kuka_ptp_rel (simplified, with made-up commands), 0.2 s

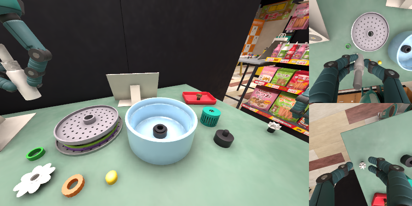R joints 69 110 -78 124 94 -61 -60, 324 -439 98, 0 1 -100, 0 100 1, 36, tips 0 -27 146, 12 26 147, -12 26 146. L joints 86 65 -57 118 -87 97 -18, 415 180 193, 1 0 -100, 1 -100 0, 11, tips 0 14 144, 12 -13 146, -12 -14 146. Torso joints 459. Base. Head -11 30. Camera 195 -16 250, 85 -16 -50, -19 -98 0

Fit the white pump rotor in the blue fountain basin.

R: PTP_REL {A1 -0.09, A2 -3.72, A3 0.54, A4 -8.39, A5 1.99, A6 -1.21, A7 -5.29}
L: PTP_REL {A1 -0.03, A2 0.12, A3 0.05, A4 0.15, A5 0.03, A6 -0.03, A7 0.04}
L: GRIP(0.2)
